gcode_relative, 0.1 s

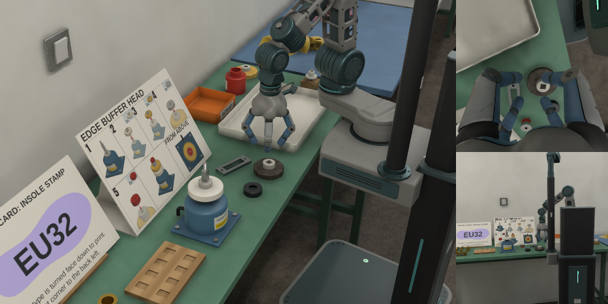R 307 215 90, 0 1 -100, -52 85 0, 57, tips 0 -38 157, 38 0 157, 0 38 158, -38 0 157. Base. Camera -439 1491 1030, 47 -68 -55, -82 -57 0

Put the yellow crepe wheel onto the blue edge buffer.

G91 G1 X14.2 Y-17.5 Z6.8 A0.1 B0.0 C-1.7 S56.5
